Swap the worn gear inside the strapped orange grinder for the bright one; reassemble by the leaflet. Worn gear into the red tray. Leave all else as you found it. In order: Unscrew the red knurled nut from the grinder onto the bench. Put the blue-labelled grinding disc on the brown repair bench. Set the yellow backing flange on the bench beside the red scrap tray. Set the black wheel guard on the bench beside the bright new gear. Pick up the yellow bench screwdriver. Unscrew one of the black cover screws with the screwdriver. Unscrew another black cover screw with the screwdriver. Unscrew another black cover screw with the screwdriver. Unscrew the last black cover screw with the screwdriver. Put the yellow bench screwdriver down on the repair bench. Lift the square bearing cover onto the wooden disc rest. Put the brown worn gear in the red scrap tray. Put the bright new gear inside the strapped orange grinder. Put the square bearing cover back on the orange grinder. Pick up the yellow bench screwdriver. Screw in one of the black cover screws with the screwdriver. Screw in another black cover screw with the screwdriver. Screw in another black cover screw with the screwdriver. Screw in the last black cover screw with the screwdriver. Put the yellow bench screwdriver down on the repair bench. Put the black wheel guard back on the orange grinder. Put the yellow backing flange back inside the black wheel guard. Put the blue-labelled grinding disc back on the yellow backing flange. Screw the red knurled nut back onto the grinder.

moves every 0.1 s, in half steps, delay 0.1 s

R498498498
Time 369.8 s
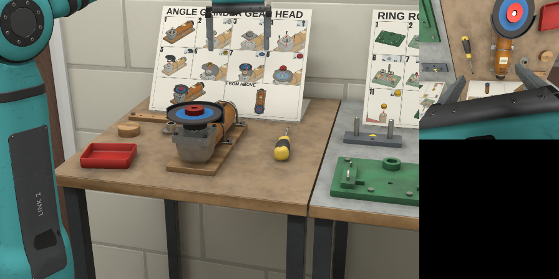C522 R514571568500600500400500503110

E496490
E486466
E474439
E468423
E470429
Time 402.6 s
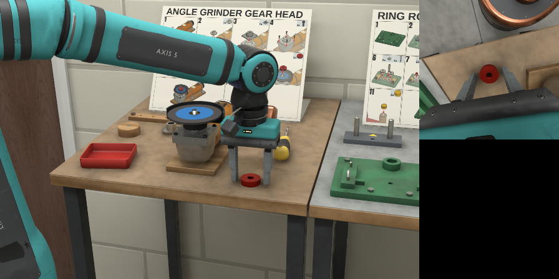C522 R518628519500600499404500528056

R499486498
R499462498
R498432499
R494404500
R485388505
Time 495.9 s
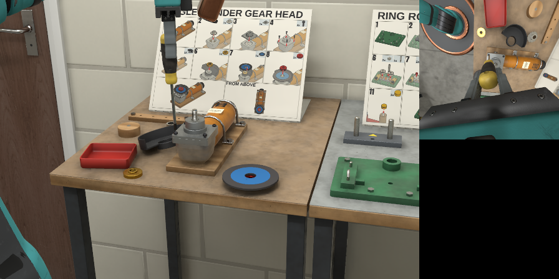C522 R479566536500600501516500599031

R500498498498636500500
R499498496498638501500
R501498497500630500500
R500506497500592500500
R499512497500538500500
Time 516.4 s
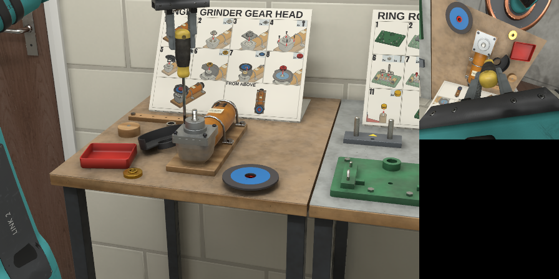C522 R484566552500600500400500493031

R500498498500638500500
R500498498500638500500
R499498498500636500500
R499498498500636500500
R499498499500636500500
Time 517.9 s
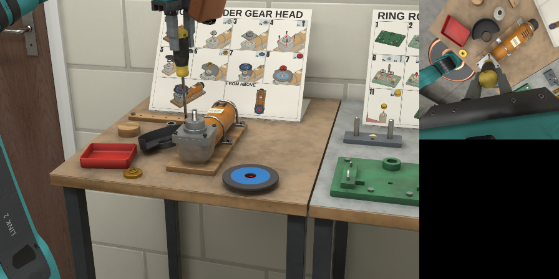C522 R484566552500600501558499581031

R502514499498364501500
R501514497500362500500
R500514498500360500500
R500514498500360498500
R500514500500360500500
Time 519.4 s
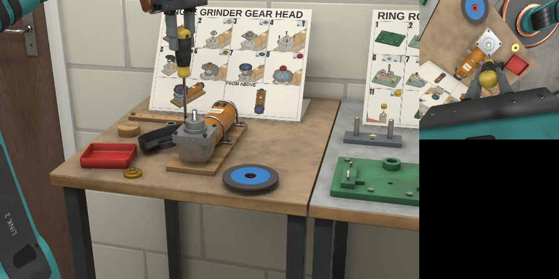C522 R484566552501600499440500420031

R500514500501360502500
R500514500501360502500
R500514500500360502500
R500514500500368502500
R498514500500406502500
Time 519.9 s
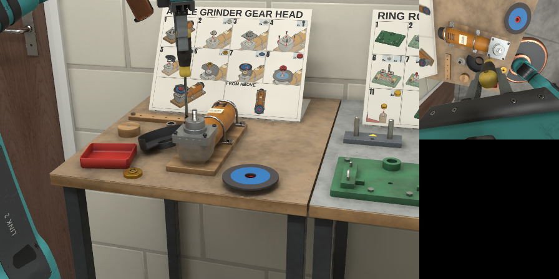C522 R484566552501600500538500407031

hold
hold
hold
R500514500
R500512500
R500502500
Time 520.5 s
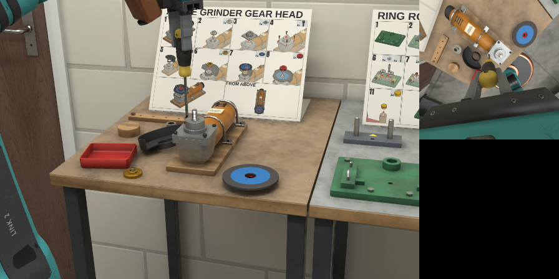C522 R484566552501600500556499417031

R498492499501504503500
R498490499501542503500
R499492497502586501500
R499494497500620500500
R499498497500630500500
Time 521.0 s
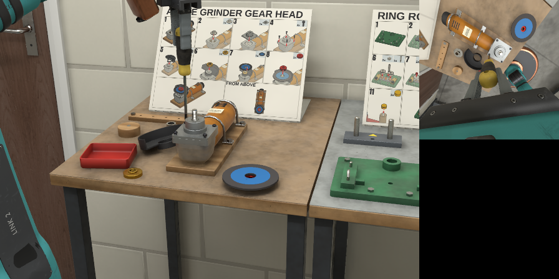C522 R484565552500600500527500404031

R498498498500634500500
R498498498502634500500
R500496498502634500500
R499496498502634499500
R499496498500634500500
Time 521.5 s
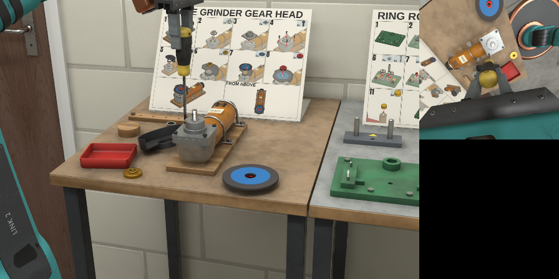C522 R484565552500600500433500426031

R499498499500634500500
R501498498500632500500
R501498498500632500500
R500498498500634500500
R500498498500634498500
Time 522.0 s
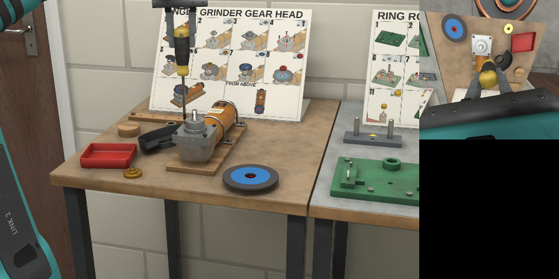C522 R484565552499600500402499518031

R499498498499634498500
R498496496499634498500
R497496497500634500500
R500496497500634500500
R499498497500634500500
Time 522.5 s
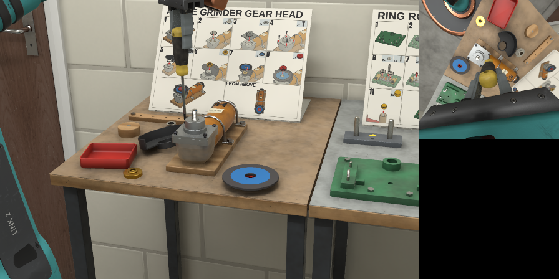C522 R484565552500600500464500593031

R499498498500634500500
R498498498500634500500
R498498498500634500500
R499498498500634500500
R499498498500634500500
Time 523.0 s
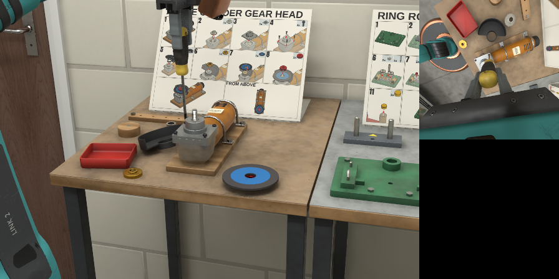C522 R484565552500600500561500579031

R500496497500634500500
R500496497499634502500
R499498497499634502500
R498498498500626500500
R498498498500588500500
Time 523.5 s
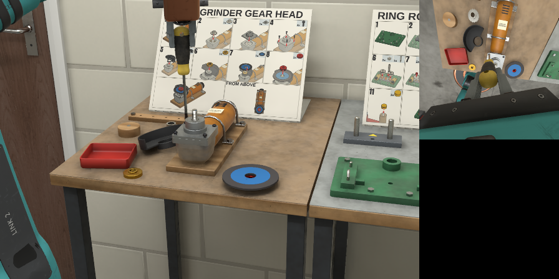C522 R484565552500600500599500490031

hold
R499498498500514500500
hold
hold
hold
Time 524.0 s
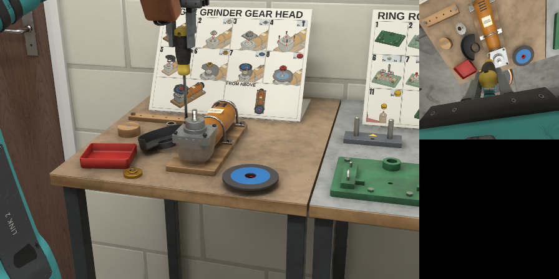C522 R484565552500600500592500461031

R497500499
R497508499
R499512498500494500500
R499510498500456500500
R499506498500410500500
R499506498500378500500
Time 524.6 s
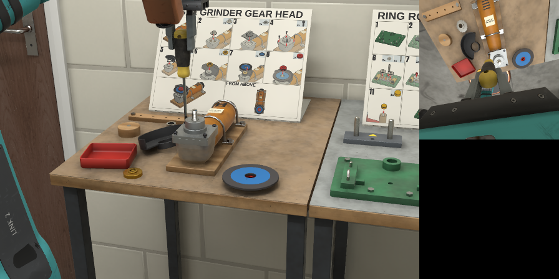C522 R484566552500600500599500483031

R500506498502364500500
R500506498502362500500
R500506498502362500500
R501504498502362501500
R500504497502362501500
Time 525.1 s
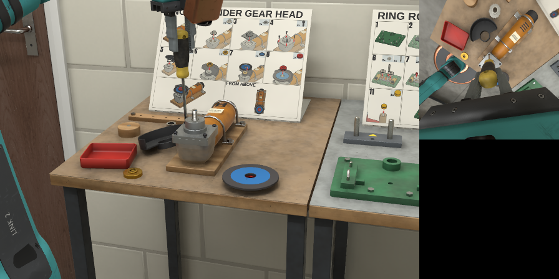C522 R484567552500600499565500576031

R499504498503362500500
R499504498503362501500
R499504498502362501500
R500504498502362502500
R498504500502362502500
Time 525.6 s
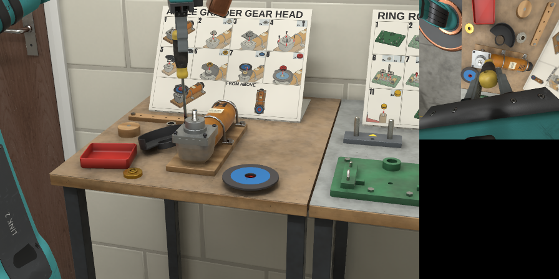C522 R484566552500600499467501594031

R498504499502362501500
R498504499502362501500
R499504499501360501500
R499504498501360502500
R499504498501362502500
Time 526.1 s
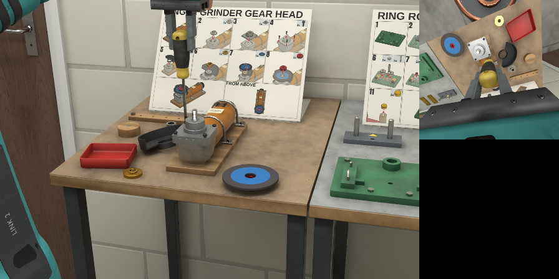C522 R484566552501600500402501518031

R500504498500362502500
R500504498500362502500
R498504500500362502500
R498504499499362502500
R498504499499362502500
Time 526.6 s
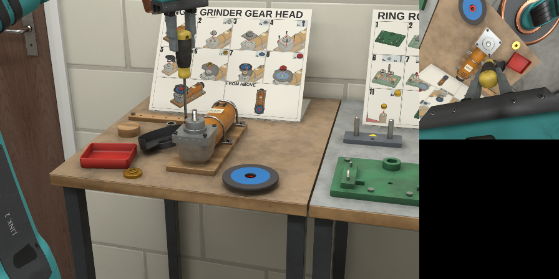C522 R484566552501600500434500424031

R499504498500362503500
R499504498499362503500
R499504498501362502500
R498504496500362500500
R498504496500368500500
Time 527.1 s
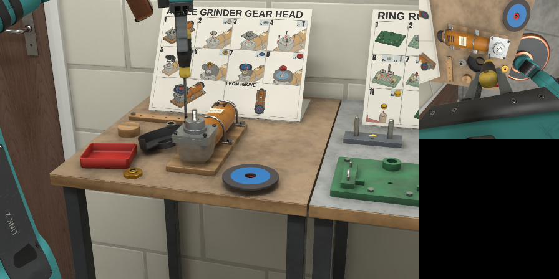C522 R484566552500600500532500405031

R499504497500408500500
R499504497500452500500
hold
hold
hold
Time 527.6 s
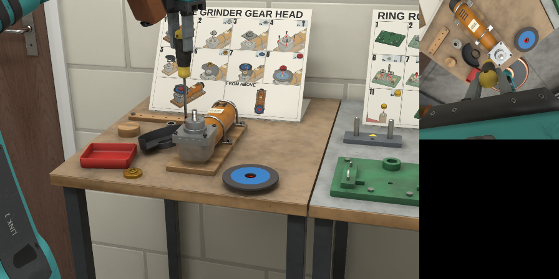C522 R484566552500600500567500426031

R500494500500516500500
R500488500500536500500
R498486499500574500500
R500490497500606500500
R499494497500626500500
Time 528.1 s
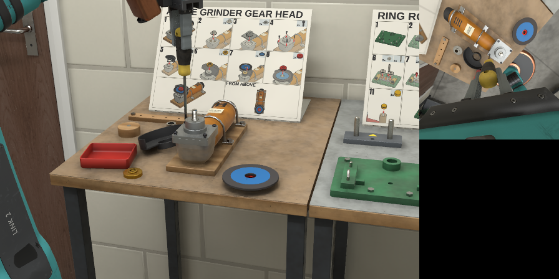C522 R484565552500600499535499406031

R501496498502634501500
R500496498502636500500
R500498498502636500500
R501498498500636500500
R501498497500638500500
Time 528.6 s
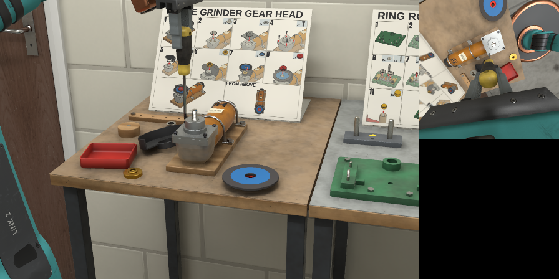C522 R484565552500600500438500421031

R500498497500638500500
R500498497500638500500
R499498497500636500500
R499496496501636498500
R498496496500636498500
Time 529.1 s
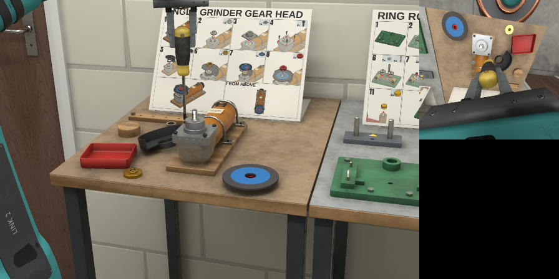C522 R484565552499600500401499514031

R499496496500638498500
R499498498500638500500
R499498498500638500500
R497498497500636500500
R498498496500636500500
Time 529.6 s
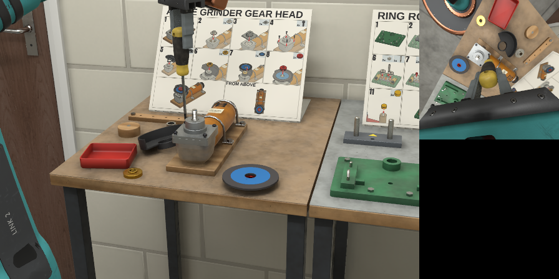C522 R484565552500600500462500593031

R497498497500636500500
R498498498500638500500
R498496498498638500500
R498498499498630500500
R497506499500590500500
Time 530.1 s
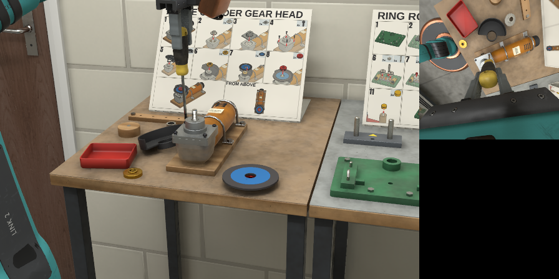C522 R484565552500600500560500580031

R499512498500538500500
R500510497500468500500
R500506497500414500500
R500504497500378500500
R499502498500366500500
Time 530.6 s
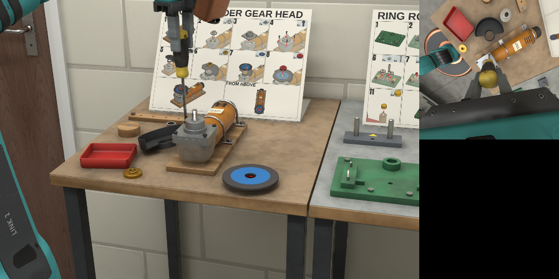C522 R484566552500600500541500591031

R499502498501362502500
R500502498500362502500
R500502498502362502500
R500502498502362502500
R500502500502360501500
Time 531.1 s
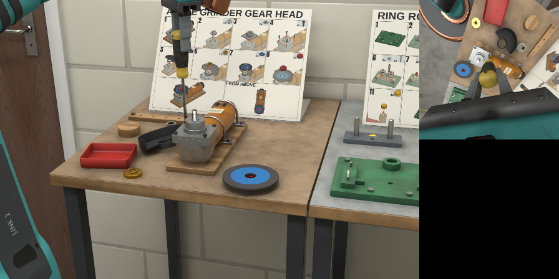C522 R484566552500600500442500582031

R500502500502360501500
R499502499501360501500
R499502498501362502500
R497502499501362502500
R498502500500362502500
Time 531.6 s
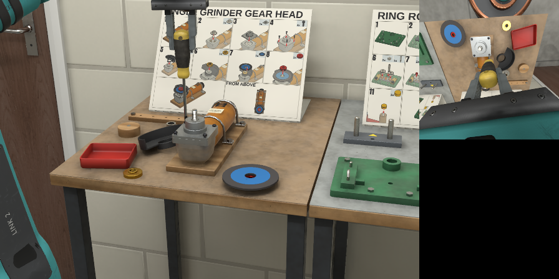C522 R484566552500600500400500491031

R498502500500362502500
R498502499499362502500
R498502499501360503500
R498502499500360503500
R499502498501360502500
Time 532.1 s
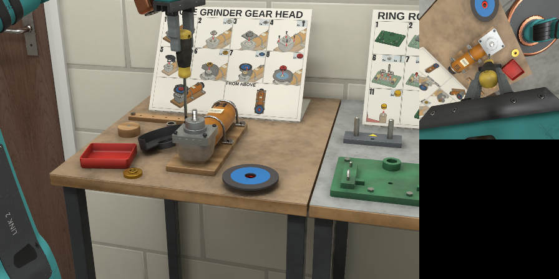C522 R484566552500600500458500409031

R497502499500362500500
R498502498500362500500
R498502498500370500500
R498502498500408502500
R499502497500452500500
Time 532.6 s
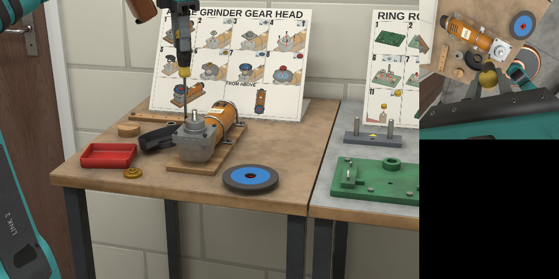C522 R484566552500600500550500414031

hold
hold
hold
R499494497500514500500
R499488497500536500500
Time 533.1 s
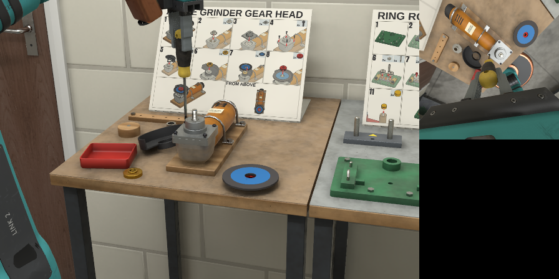C522 R484566552500600500555499416031

R499486497500572500500
R501490498500606500500
R500494500502626501500
R500496500502634500500
R500498498502636500500
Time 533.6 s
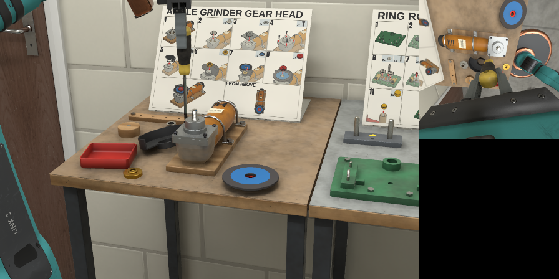C522 R484565552500600500482500402031

R500498498500638500500
R501498497500638500500
R501498497500638500500
R500498497501636499500
R500498496501636498500
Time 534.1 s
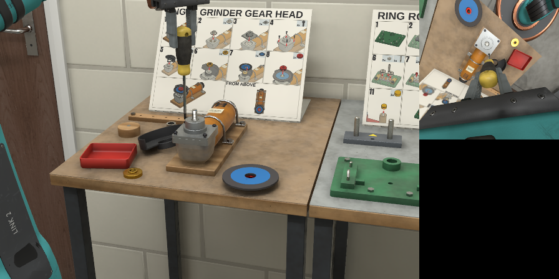C522 R484565552500600500406499466031

R499496496501636498500
R499496496500638500500
R498496496500638500500
R499498496500638500500
R498498496500636500500
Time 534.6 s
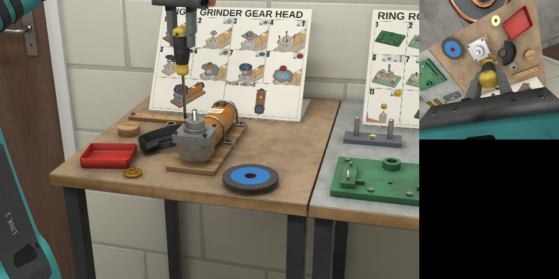C522 R484565552500600500423500564031

R499498498500636500500
R497498498498636499500
R499498497498638499500
R499498498500638498500
R498496498500638500500
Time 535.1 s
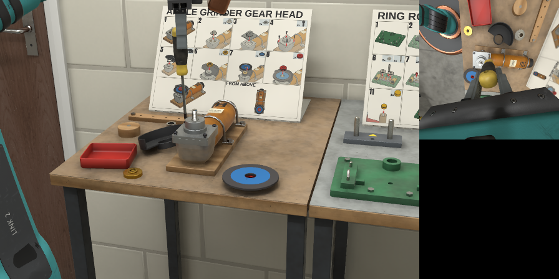C522 R484565552500600500517500599031

R498496498500636500500
R497498499500630500500
R499506498500590500500
R497512497500540500500
R500512497500468500500
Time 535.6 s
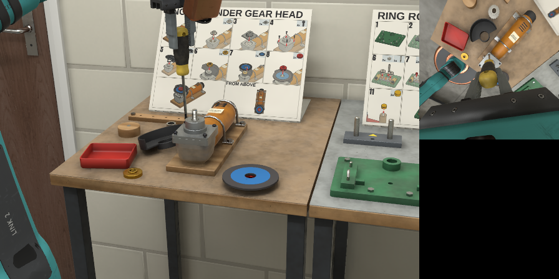C522 R484566552500600500582500557031

R499506497500412500500
R500502497500378500500
R501502499500366500500
R501502497500362500500
R499502498500360500500
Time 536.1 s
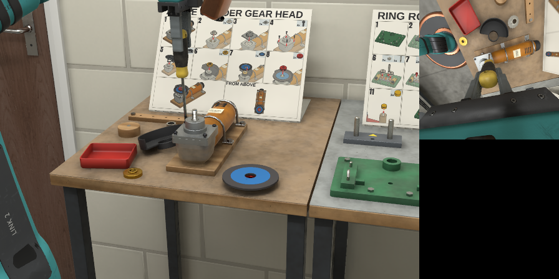C522 R484566552500600500515500599031

R500502498500360500500
R500502498500360502500
R501502498501362502500
R500502500501362503500
R498502499502362501500
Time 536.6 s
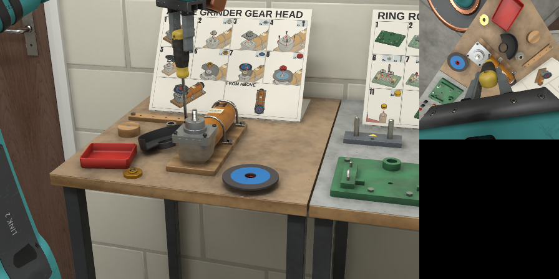C522 R484566552500600500422500563031

R500502500501360502500
R499502498501360502500
R500502500501360502500
R498502500500362502500
R498502500500362502500
